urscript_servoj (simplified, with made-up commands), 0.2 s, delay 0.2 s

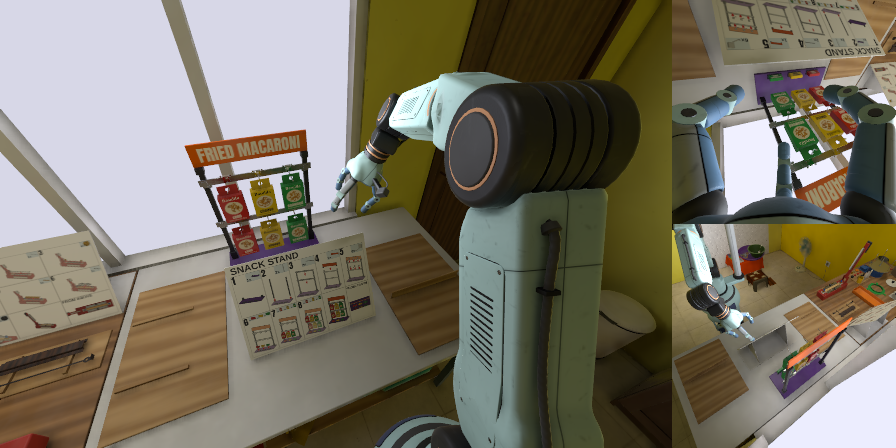R joints 15 21 84 28 67 -88, 559 -43 1178, 20 37 -91, 42 80 42, 97, tips 0 -57 147, 49 28 146, -49 28 146. Torso joints 318. Base. Camera 47 180 1578, 70 -26 -66, -35 -94 0
servoj([0.2667, 0.3727, 1.4695, 0.4842, 1.1637, -1.5318])
rq_move(80)
set_thumb([0.000, -0.057, 0.147])
set_index([0.049, 0.028, 0.146])
set_middle([-0.049, 0.028, 0.146])
set_torso([0.318])
set_base([0.000, 0.000, 0.0000])

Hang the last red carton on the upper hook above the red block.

halt
